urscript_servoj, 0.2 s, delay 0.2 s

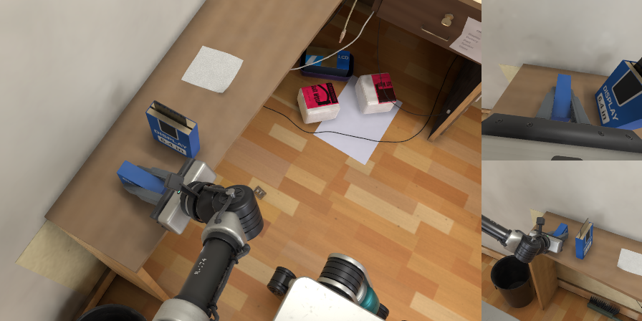R joints -30 97 -59 107 -12 -70 -110, 638 -149 687, 82 1 -57, 1 -100 0, 30. Torso joints 145. Camera 323 47 1625, 16 -33 -93, -87 -50 3
servoj([-0.5189, 1.7000, -1.0280, 1.8610, -0.2130, -1.2258, -1.9113])
rq_move(196)
set_torso([0.145])

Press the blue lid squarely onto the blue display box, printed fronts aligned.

servoj([-0.5320, 1.6523, -1.0619, 1.9080, -0.2643, -1.2420, -1.8907])
rq_move(208)
